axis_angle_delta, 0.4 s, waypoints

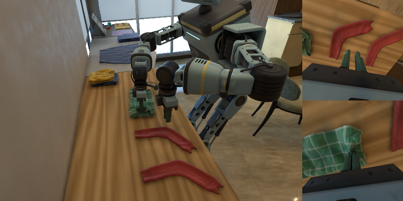R 492 130 843, 5 5 -100, 14 99 6, 2. L 424 386 952, 0 1 -100, 0 100 1, 16. Base. Camera 618 974 1445, -18 -82 -55, -97 24 -4

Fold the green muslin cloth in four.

right position: 0.1 0.8 -2.3; rotation: -0.99 -0.10 0.01 3.1; gripper: 0.3
left position: 0.0 0.0 0.0
base: 0.0 0.0 0.0
